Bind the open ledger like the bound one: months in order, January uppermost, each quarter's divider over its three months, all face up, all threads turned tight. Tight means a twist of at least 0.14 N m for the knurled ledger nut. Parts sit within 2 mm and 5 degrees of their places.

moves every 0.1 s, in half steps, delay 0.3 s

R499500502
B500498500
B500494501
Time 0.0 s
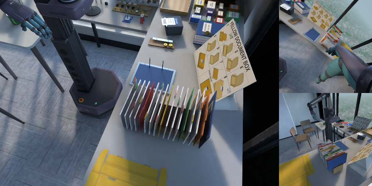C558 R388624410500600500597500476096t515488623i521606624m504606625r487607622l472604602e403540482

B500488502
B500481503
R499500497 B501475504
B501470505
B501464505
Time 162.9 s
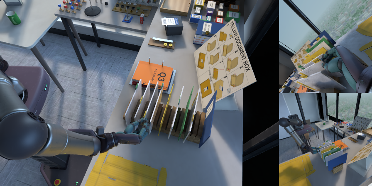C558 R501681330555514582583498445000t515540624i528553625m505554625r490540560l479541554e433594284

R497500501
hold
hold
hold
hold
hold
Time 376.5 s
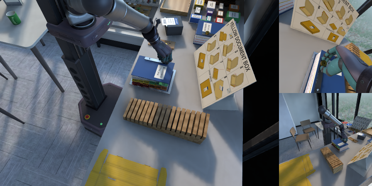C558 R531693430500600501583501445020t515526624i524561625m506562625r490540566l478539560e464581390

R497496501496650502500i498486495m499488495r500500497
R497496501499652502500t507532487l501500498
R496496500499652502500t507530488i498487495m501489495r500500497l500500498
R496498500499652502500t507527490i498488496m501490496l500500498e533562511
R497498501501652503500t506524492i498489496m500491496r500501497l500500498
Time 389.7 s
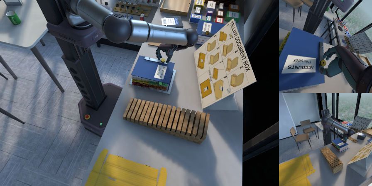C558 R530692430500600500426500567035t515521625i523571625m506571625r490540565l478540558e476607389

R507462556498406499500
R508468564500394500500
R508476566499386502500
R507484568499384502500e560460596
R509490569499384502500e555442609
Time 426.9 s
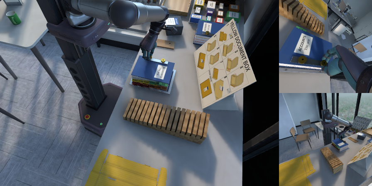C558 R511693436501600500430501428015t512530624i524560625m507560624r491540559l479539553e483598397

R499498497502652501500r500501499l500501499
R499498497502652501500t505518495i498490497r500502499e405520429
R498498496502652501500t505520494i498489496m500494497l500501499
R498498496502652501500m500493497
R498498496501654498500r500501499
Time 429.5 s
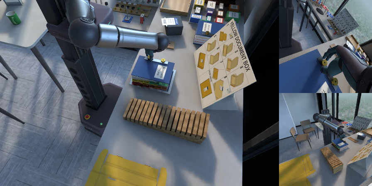C558 R511693436500600500468500595030t514524624i524569625m506570625r490541560l478540554e452602376

R500498500497356501500r500500502l501499503
R500498500497356501500r500500502
R499498502497356501500r500500502
R500498500497356501500e548476548
R498498499497358501500
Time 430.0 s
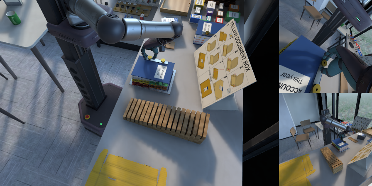C558 R511693436501600501403501525030t514524624i524569625m506569625r490540564l479539558e473605387

R498498499498358499500
R497498501500358500500e506462520
R497498501500358500500
R497498501498358499500
R497498501498358499500e466448491
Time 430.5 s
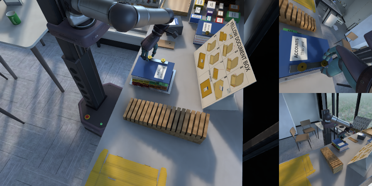C558 R511694435501600500426501432030t514524624i524569625m506569625r490540566l479539560e482600396

R496496502498356499500
R496496502498356499500e432444470
R496496502498356499500
R494498501500364500500e400446460
R494498501500402500500
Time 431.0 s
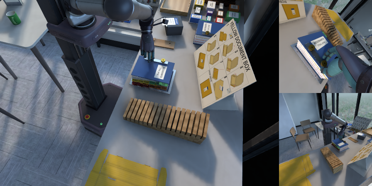C558 R511694435500600501516501401030t514524624i524569625m506569625r490540566l479539560e478590396

R494498501500444500500
hold
hold
hold
hold
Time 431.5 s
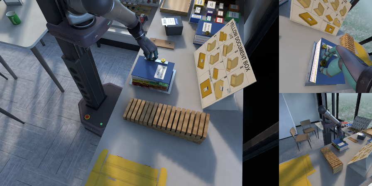C558 R511693436500600500583500444030t514524624i524569625m506569625r490540566l479539560e463580390

Rt501505500i500496500m500495500
R497500498498506499500t501510500
R497500498498520499500t500504500i500495500m500495500
R497500501500538500500t500498500i500495500m500495500
R500500500500572500500i500495500e557534519
R500500500500602500500t501509498i500498499m500498499
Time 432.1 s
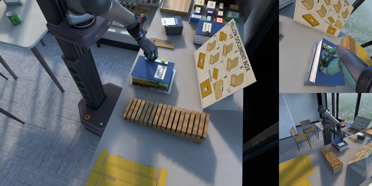C558 R511693436500600500584500446023t515528624i524566625m506565625r490540566l479539560e462580390

R497498501500622500500t502522494i499493497m500493496r500500497l500501498e580558531
R494498501500632500500t504531489i498488495m499489494l501500497
R497498501499636502500t506534486i497485495m499487494r500500497l501500497
R497498501499638502500t507535484i497484494m499486493r500500497l501500497e547558515
R498496499499638502500t507533485i497485494m500488494
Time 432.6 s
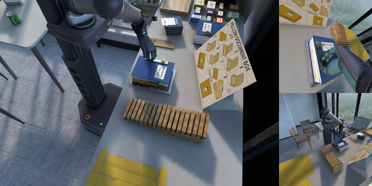C558 R511694436500600501547501412017t513529624i524561625m506560624r490540565l479539559e473586394

R497498498499638502500t508530487i498486494m500489494r499500497l500500498
R497498498499638502500t507528489i498487495m500490495r499500497l500500498e504546486
R497498498499638502500t507525491i499488496m500491496l500500498
R497498498500638500500t506524491i498489496m500492496r500501498l500501498
R498498496500638500500t506522492m500492497r500501498
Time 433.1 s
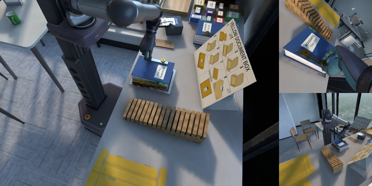C558 R511694436501600501456501410014t512531624i523561625m505560624r490540561l479539555e482597397

R498498496500638500500t506521493i498490496m500493497l500501499e456528454
R498498496502634501500r500501499l500501499
R498496496502610501500
R498496496500582500500t505522492r500501499l500501499
R498498496500558500500t506524491i498489496m500492496r500501499
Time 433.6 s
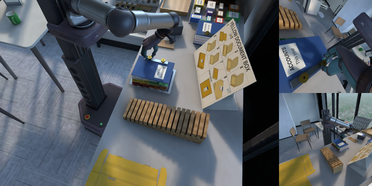C558 R511694436501600500401501484015t514531624i523562625m506560624r490541557l479540552e479604391

R498498496500548500500r500502499
R498498496501544498500t507525491i498488496m500491496
R498498496501542498500t507526490m499490495
R496498495501540498500e466504479
R497498498500540500500
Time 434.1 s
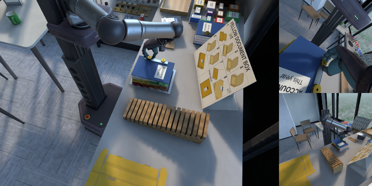C558 R511694436500600500409500541015t513531624i523562625m506560624r490542556l478542551e471606385

R497498498500542500500
R497496498498540499500t510525491
R497496498499534497500
R497498498499526497500t512524491
R497498498501520498500
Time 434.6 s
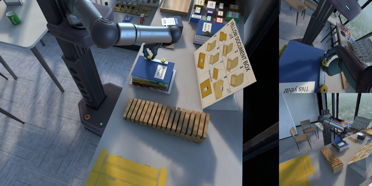C558 R511694436500600500423500564015t510531623i523561625m505561624r490543556l478542551e465607381

R498498499500516500500
R498498499500514500500
R498496499500514500500t514524491i499490496
R497496498500514500500
R497498498500516500500
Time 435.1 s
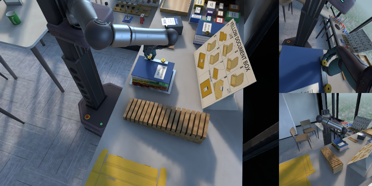C558 R511694436500600500436500576015t510531623i523561624m505561624r490543556l478542551e461606379

R497498501500498500500
Rt515523491
hold
hold
hold
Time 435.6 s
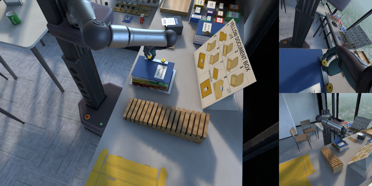C558 R511694436500600500442500582014t510531623i524560624m505561624r490543556l478542551e459606378

R496498500500514500500t514524491i497488496
R494498499500528500500t515525490
R494498499500538500500
R494498499500540500500m500492497
R492498497500532500500
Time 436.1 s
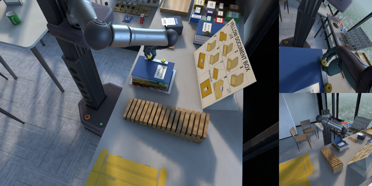C558 R511694436500600500440500580014t512532623i525561624m505560624r490543556l478542551e460606379

Rt515524491m501494497
hold
Rt515522491m500494497
Rt515521492
Rm500494498
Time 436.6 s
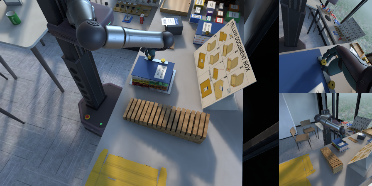C558 R512694436500600500458500591013t512532623i525562625m505558623r490543556l478542551e455605377

R497498501500500500500t514521493m500495498
hold
hold
hold
R497498501500500500500
hold
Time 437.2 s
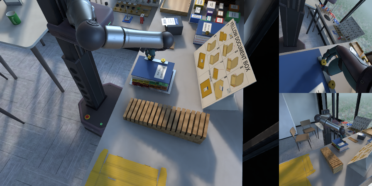C558 R512694436500600501460499592013t512532624i525562625m505559624r490543556l478542551e455605377

hold
hold
R497498501500500500500
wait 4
R496498500t508511497i498492498m500498499
R494498499498502499500t501501500i500499500m500499500
R491498499t500498500i500502500m500502500
Rt501496500i500504500m500504500
R494500499500502500500t502491500i500509500m500510501r500499502l500499501
Rt504478500i500520500m500522501r500498504l500499504
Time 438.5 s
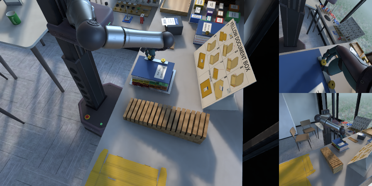C558 R512693436500600501460499592015t511531624i525563625m505559624r490543556l478542551e455605377

Rt503479500i499519500m501525501r500497505l500499503
Rt502487500i499512500m501515500r500499506l501499505
Rt500497500m501505500r500499504
Rr500500504l500500503
Rt500501500l500500502
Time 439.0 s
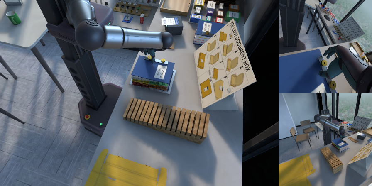C558 R511694436500600500461499592061t515508624i524584625m505584625r490540560l478540554e454605377

Rr500500502
R497498501
R497496501l500500501
R497490501
R497482501l501499501
R497472501
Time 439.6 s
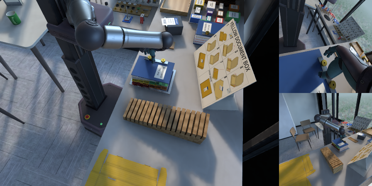C558 R511694436500600500461500592063t515508624i524586626m506586625r490540566l478540559e454605377

R494460501
R489444503
R482426506
R473414509
R462408512
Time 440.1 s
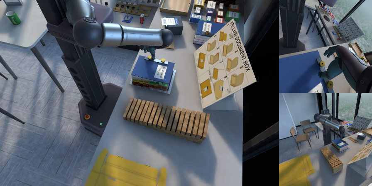C558 R511689436500600500461500592063t515508624i524586626m506586625r490540566l479539560e453602377

R450410516
R438414520
R429424524
R421432524e427458504
R421444524e429490494
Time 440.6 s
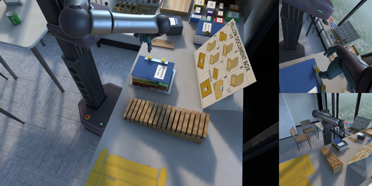C558 R504672438500600500461500592063t515508624i524586626m506586625r490540566l479539560e445592377

R430456522e435502491
R446470516e451506491
R468482511e472502497
Re488504497
hold
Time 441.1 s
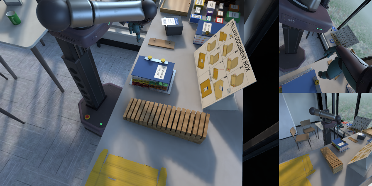C558 R490659443500600500461500592063t515508624i524586626m506586625r490540566l479539560e431585378

hold
hold
hold
hold
R498500503
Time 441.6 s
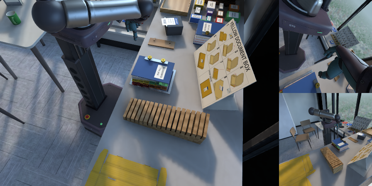C558 R487658443500600500461500592063t515508624i524586626m506586625r490540566l479539560e428585377

hold
hold
hold
hold
hold
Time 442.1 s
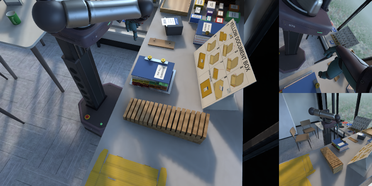C558 R487658444500600500461499592063t515508624i524586626m506586625r490540566l479539560e428585377

done
